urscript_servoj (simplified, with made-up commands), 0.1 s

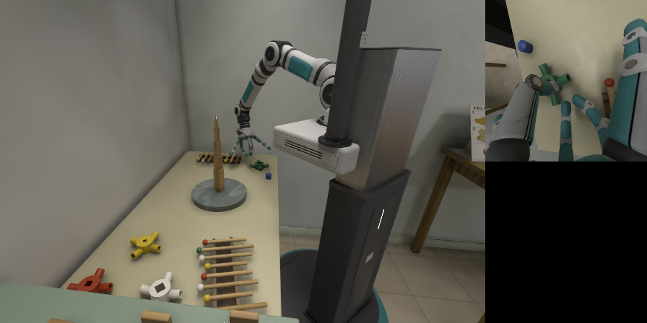R joints 1 63 78 6 66 16, 566 16 75, -45 11 -89, 82 -33 -46, 23, tips 0 -22 144, 110 -36 131, 11 15 144, -11 15 144, -111 -36 131. Torso joints 700. Base. Camera -415 747 576, 75 -52 -41, -57 -82 0
servoj([0.0198, 1.1053, 1.3592, 0.1117, 1.1455, 0.2784])
rq_move(217)
set_thumb([0.000, -0.022, 0.144])
set_index([0.110, -0.036, 0.131])
set_middle([0.011, 0.015, 0.144])
set_ring([-0.011, 0.015, 0.144])
set_little([-0.111, -0.036, 0.131])
set_torso([0.700])
set_base([0.000, 0.000, 0.0000])

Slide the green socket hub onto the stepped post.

rq_move(234)
set_thumb([0.000, -0.019, 0.144])
set_index([0.110, -0.036, 0.132])
set_middle([0.010, 0.014, 0.144])
set_ring([-0.010, 0.014, 0.144])
set_little([-0.111, -0.036, 0.130])
